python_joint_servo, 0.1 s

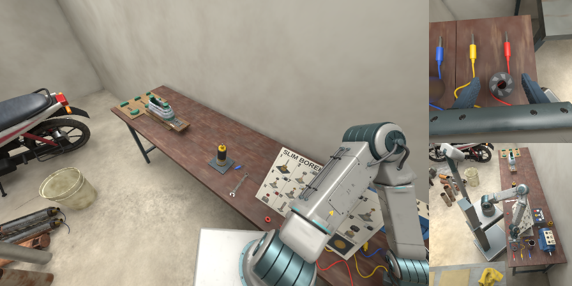R joints 38 61 -56 131 -53 -26 -67, 20 -459 66, -30 -42 -86, -82 57 0, 70. Torso joints 602. Base. Camera 3 155 793, 68 4 -73, 6 -100 0
arm.servo_j([0.665, 1.070, -0.979, 2.281, -0.931, -0.451, -1.165])
arm.gripper.move(0.070)
torso.move(0.602)
base.move(0.000, 0.000, 0.000)

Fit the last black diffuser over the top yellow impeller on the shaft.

arm.servo_j([0.664, 1.131, -0.964, 2.269, -0.875, -0.480, -1.174])
